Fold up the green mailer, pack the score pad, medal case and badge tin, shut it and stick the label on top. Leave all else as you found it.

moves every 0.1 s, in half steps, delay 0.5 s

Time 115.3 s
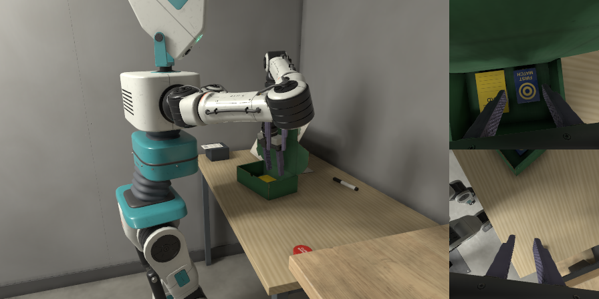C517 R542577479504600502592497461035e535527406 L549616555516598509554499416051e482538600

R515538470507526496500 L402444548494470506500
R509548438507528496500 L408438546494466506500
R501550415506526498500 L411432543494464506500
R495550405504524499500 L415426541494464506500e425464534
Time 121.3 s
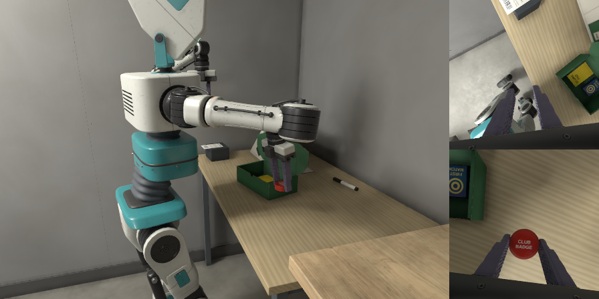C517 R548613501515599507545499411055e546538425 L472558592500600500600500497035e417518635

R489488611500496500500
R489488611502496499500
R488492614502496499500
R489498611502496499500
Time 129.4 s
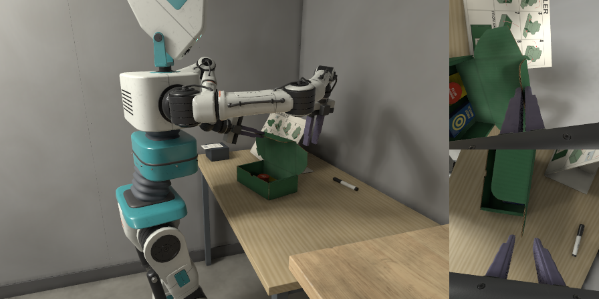C517 R581584532491599515586500551036e551530458 L539586573588531536527405516006e477513603

L499510503496498506504
L496520499493500511500
L493528498491500516506
L488532496487498523500
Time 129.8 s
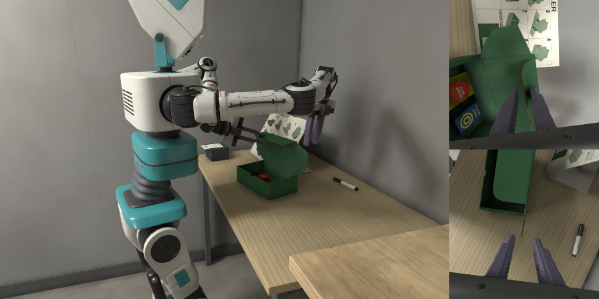C517 R581585532491598515586500551036e551530458 L539589573587536535531407518024e476512603

L482532491484498529503
L475530489482500529500
L470528485480500530500e476476517
L464528480481500532500
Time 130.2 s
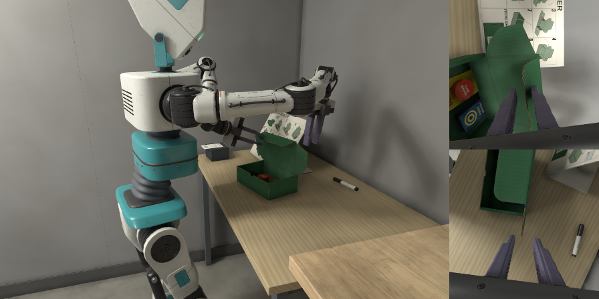C517 R581584532491598515586500551036e551530458 L538591573585541534536409521035e476512604

L463526479482500529500
L466524480484500527500
L473520484487500523503
L482516489491500518500
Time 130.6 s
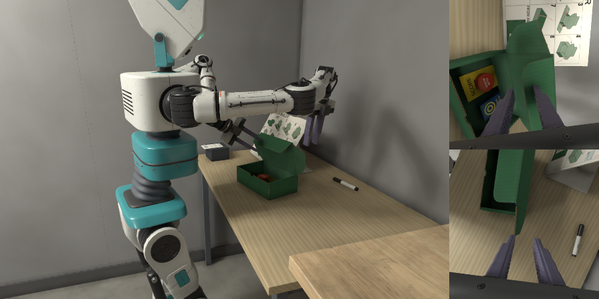C517 R581584532491598515586500551036e551530458 L533598570573562527554422532038e471508608

L489498493493500511500
L495470497
L493444504e465454503
L485428511e448444507
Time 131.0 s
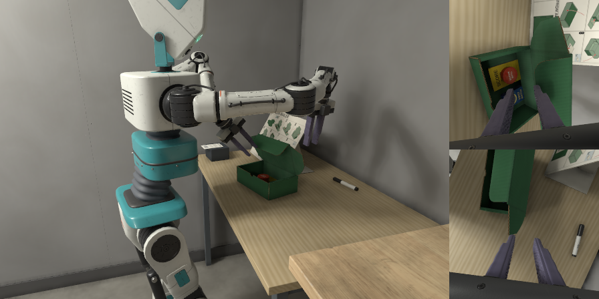C517 R581585532491598515586500551036e551530458 L527602566561576520566437539038e468506610

L474424530499500503494e422450524
L463432553496500508500e393464546
L462446561491500511500e388482548
L472464554488500515500
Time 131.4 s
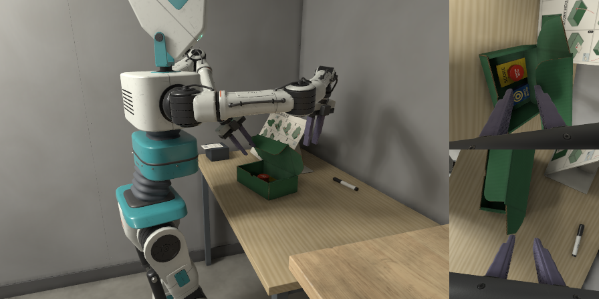C517 R581585532491598515586500551036e551530458 L524599565556581517570443542041e465503611

L495478554487500519500
L520488565486500522500
L536498576486500522500
L546506581486500522500
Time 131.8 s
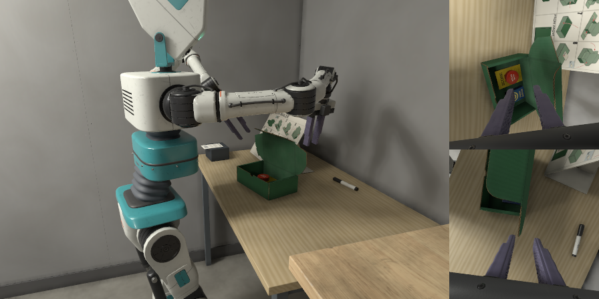C517 R581584532491598515586500551036e551530458 L517582575552584514573448544035e441492620

L550512580486502522500
L546520575485502524500
L534522558489500518500
L522518533496500508500
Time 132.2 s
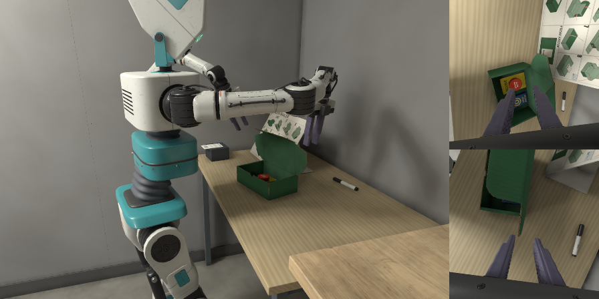C517 R581585532491598515586500551036e551530458 L520579589539592504580464549035e432497625

L512512511
L509510501
L506510498500500500500
hold
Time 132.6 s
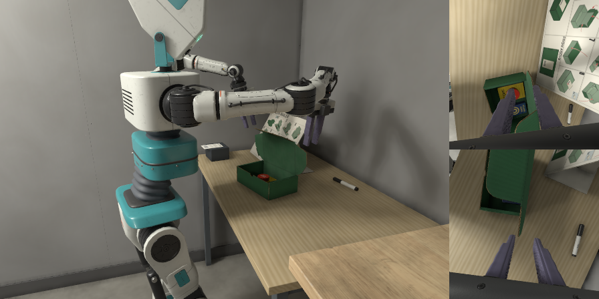C517 R582585532491599515586500551036e551530458 L529583604523597493584484551035e441504626

hold
hold
hold
R487530498506502487500 L511528501499496503500
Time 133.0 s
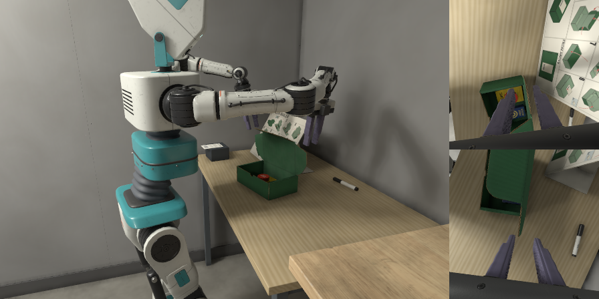C517 R581585532491599515586500551036e551530458 L531585606522597493585484551035e443505626

R476560498512502479481 L519556500496494506481e535518490
R481566500510500486500 L518564496
R494552506504500494465e499516485 L513552496501500502465
R498530507e499504498 L506530498500500500500
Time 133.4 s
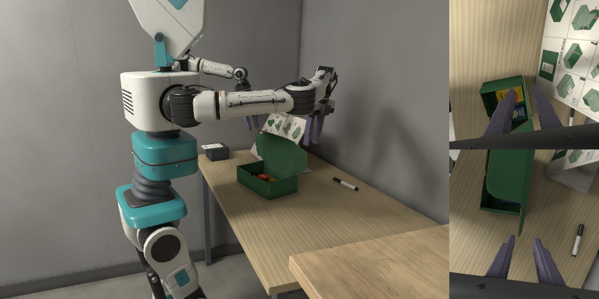C517 R581585532491598515586500551036e551530458 L531585605522597493585484551035e444506626

Re500502500
hold
R500500500501502502500 L500498500500498500500
R492500496503518501500 L494500496497482499500
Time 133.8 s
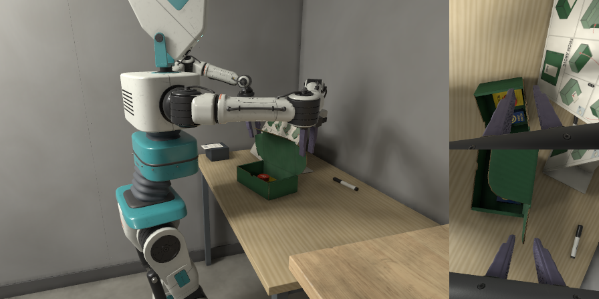C517 R578597533502598521586488550030e551536448 L535597605519598492584488553029e451510624

R483502493505536503500 L485502488497464497500
R472502491508556504500 L478502480494444496500e480486509
R464502493508572506500 L478502472492428496500e482490508
R460504499508582506500 L480504465491420497500e491498505
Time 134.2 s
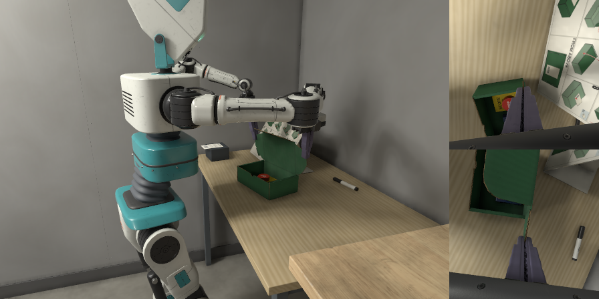C517 R578598533502598521586488550002e551536448 L535598605519598491583488554002e451511624

R457506504509584508500 L483506461491418497500
R459504510509584508500 L490504459491418497500
R461504515508584506500 L496504457491418497500
R465504520510580505500 L501504460490420495500
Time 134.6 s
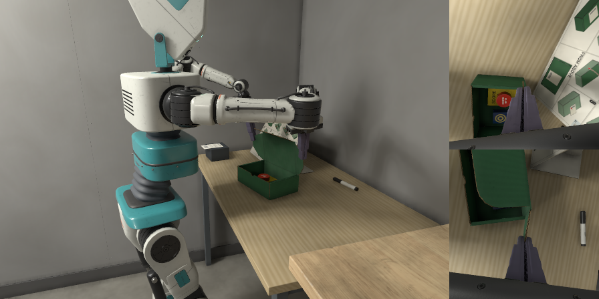C517 R572599531509597523599488511002e550536442 L531599601525597497556488582002e447508626

R468504523511574502500 L504504461491426492500
R473506520512564498500 L504506467494438489500e537482466
R477510514515550493500 L499510473499452485500e532486470
R478516503516530484500 L490516478506470479500e521504487
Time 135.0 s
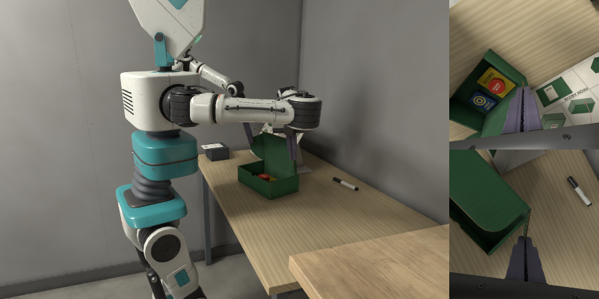C517 R565600532518596522590493456002e550536442 L528600593528596506504493600002e448506624

R479522494518514477500 L484522484510484473500e515522499
R480526490520506470500 L481526487515492470500e521530499
R481530487518504466500 L479532488519496468500
R483534487518502466500 L480534490519498468500
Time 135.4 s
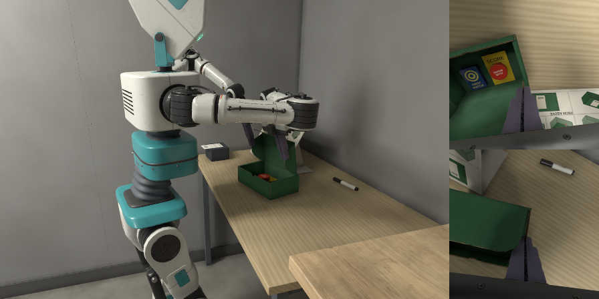C517 R557601537530593518552500415002e551539451 L529601585531593518451499587002e458502616

R486534490520502466500 L484536491518500466500
R489532491519502468500 L487534492517500469500
R492528494516502471500e489544510 L489530493516498471500e547570465
R495522497513502477500e491534511 L492526496511498477500e538558468
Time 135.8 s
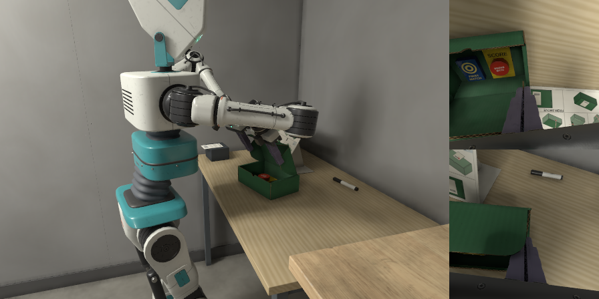C517 R552607536551581529547502412002e550546448 L525607582550581531445502584002e464508615

R497516499509500484500 L495520497507498483518
R500508500505500490500 L497510499504500492500
L499504498501500497500
hold
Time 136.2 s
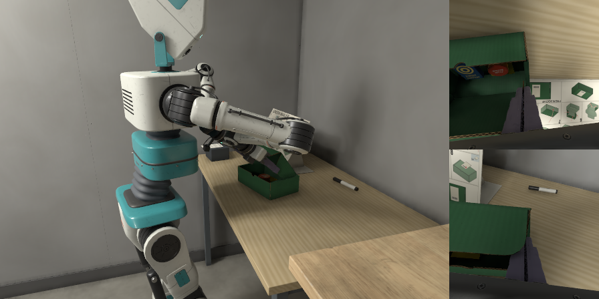C517 R549614534568562539548504412002e547557448 L522614580567562541446503584002e475523609

hold
R500498500
hold
L497498499
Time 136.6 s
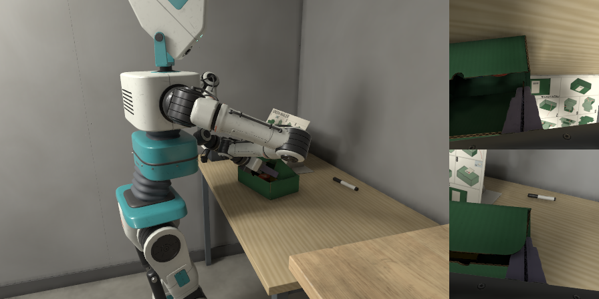C517 R549617533572555542548504412002e546560449 L521616579572554544446504584014e478529605

L493496498
L485490492499500503500
L477482487497500505500
L471480489497500505500
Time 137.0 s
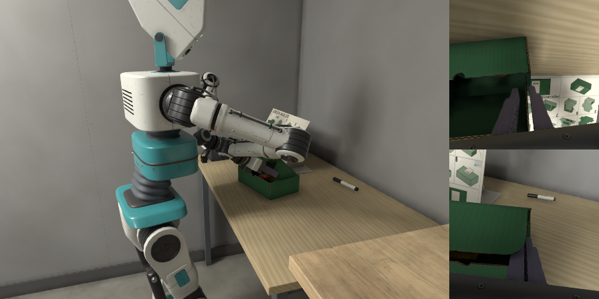C517 R549617533572555542548504412002e546560449 L522616579572554544446504584020e478530605

L470482498496500506500
L467488522494500508500e472468529
L467492539496504512500e446468552
L478482535502518525500e415454573
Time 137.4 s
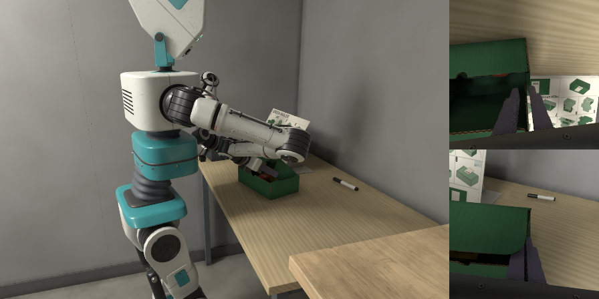C517 R549617533572555542548504412002e546560449 L519615578571555543446504584020e478529606

L490468520506536538500e388434576
L495460510506546544500e377434562
L496458506506548544540e385450547
L497458505506548544540e410466528
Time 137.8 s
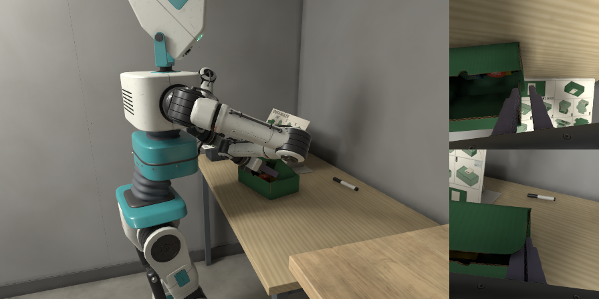C517 R549617533572555542548504412002e546560449 L512611580568561541446504584020e474524609

L501460504506548544540e441476513
L509462495503548539540e472474499
L517466482499548534540e499472490
L525474468496552531528
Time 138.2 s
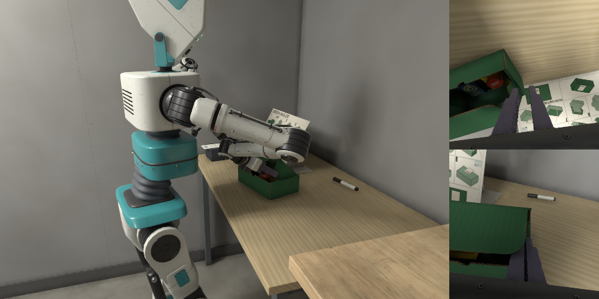C517 R549617533572555542548504412002e546560449 L509603585555580525477487596020e446510627

L533482459491556530500
L535490454489556529500
L537494452488558527500
L539502447487556525500
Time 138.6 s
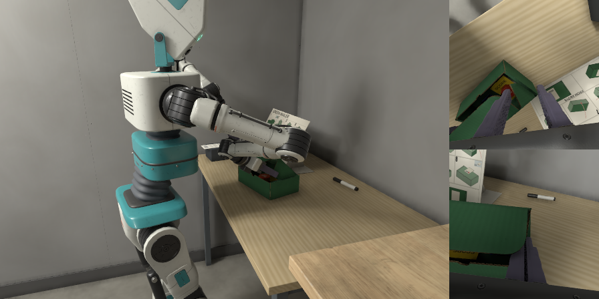C517 R549617533572555542548503412002e546560449 L511595584539591512512483598060e438506628

L545510439484554522500
L550524428483552518500
L550534428482544515500
L532524456487526506500
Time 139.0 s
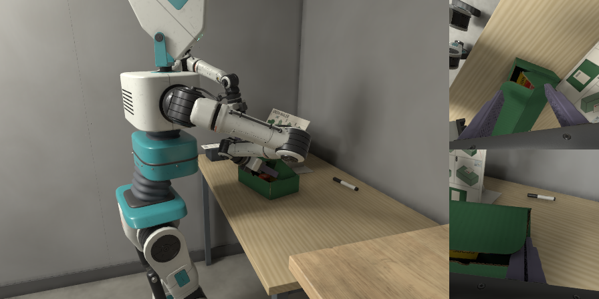C517 R549617533572555542548503412002e546560449 L520591574515598491557498582079e451505623

L511508488
L501500502
hold
L503500501500500500500
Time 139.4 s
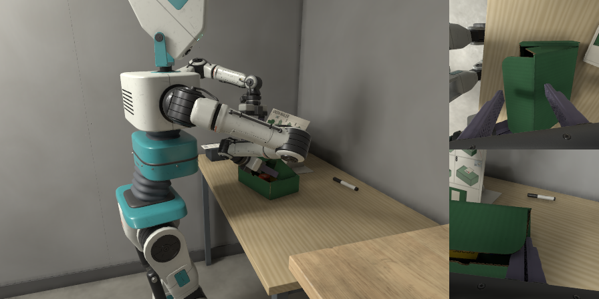C517 R549617533572555542548503412002e546560449 L528595561495598478581516557079e466513615

hold
L503504501
L506512504501502497500
L506518504
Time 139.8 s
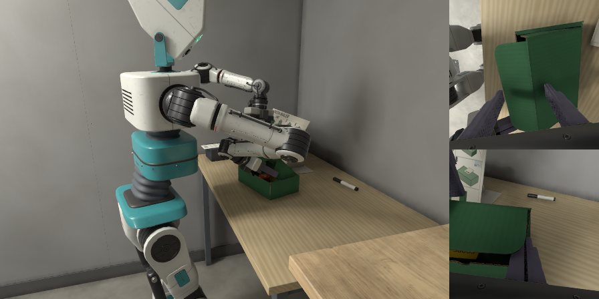C517 R549616533573555542548503412002e546560449 L531597557492597475584520550079e472518610

L503518503
R500500500502500499518 L501514502502500499500
hold
hold
